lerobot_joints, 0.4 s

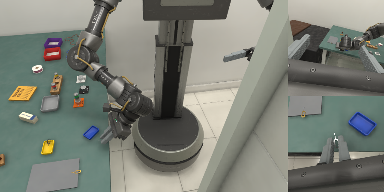R joints 39 29 -78 88 40 -112 -91, 526 -336 37, 19 -67 -72, -95 -30 3, 12. L joints 26 37 -17 120 -51 8 -123, 493 106 339, 29 -96 -7, -96 -28 -4, 110. Torso joints 824. Camera 995 -178 714, -72 0 -69, 1 100 -1
{"right_j1.pos": 39.3, "right_j2.pos": 28.8, "right_j3.pos": -77.8, "right_j4.pos": 88.0, "right_j5.pos": 39.9, "right_j6.pos": -112.3, "right_j7.pos": -91.0, "right_grip.pos": 11, "left_j1.pos": 25.8, "left_j2.pos": 36.8, "left_j3.pos": -17.2, "left_j4.pos": 119.8, "left_j5.pos": -51.0, "left_j6.pos": 7.6, "left_j7.pos": -123.0, "left_grip.pos": 100, "t1.pos": 824.5}

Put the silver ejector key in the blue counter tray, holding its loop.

{"right_j1.pos": 27.5, "right_j2.pos": 36.2, "right_j3.pos": -61.9, "right_j4.pos": 102.1, "right_j5.pos": 41.9, "right_j6.pos": -104.6, "right_j7.pos": -113.2, "right_grip.pos": 9, "left_j1.pos": 25.8, "left_j2.pos": 36.9, "left_j3.pos": -17.2, "left_j4.pos": 119.8, "left_j5.pos": -51.0, "left_j6.pos": 7.5, "left_j7.pos": -123.0, "left_grip.pos": 100, "t1.pos": 824.5}
